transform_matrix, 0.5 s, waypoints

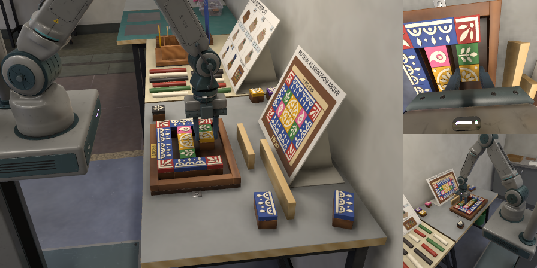R 489 -5 50, 0 0 -100, 100 0 0, 40. Base. Camera 393 -972 640, 7 85 -52, 99 -10 -3
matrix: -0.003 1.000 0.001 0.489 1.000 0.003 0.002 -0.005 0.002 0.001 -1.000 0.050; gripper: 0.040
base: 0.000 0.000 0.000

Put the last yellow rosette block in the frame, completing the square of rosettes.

matrix: -0.004 1.000 0.002 0.489 1.000 0.004 0.001 -0.004 0.001 0.002 -1.000 0.048; gripper: 0.055
